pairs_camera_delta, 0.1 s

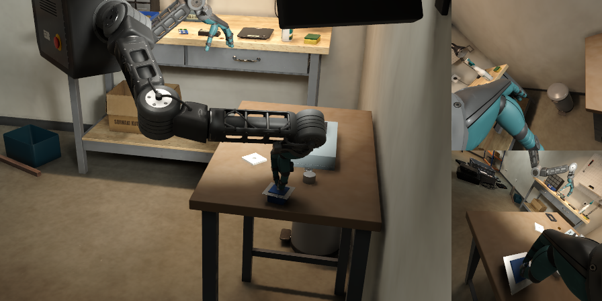R 142 86 1445, -3 91 42, -33 -40 85, 0, tips 15 36 124, 16 58 125, 7 44 71, -10 40 62. L -26 -415 2189, -1 91 42, -82 23 -52, 96, tips 15 12 123, 21 -106 124, 4 -106 125, -13 -107 122. Base. Camera 740, 1 -91 -42

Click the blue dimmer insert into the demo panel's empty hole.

R: position x=+4 y=-16 z=+3 rotation rx=-0.9 ry=-0.2 rz=-0.2 thumb thumb_x=+1 thumb_y=+10 thumb_z=-3 index index_x=+2 index_y=-10 index_z=-4 middle middle_x=+0 middle_y=+0 middle_z=-2 ring ring_x=+0 ring_y=+0 ring_z=-3 | L: position x=+0 y=+0 z=+0 | base forward=+0 left=+0 turn_left=+0.0
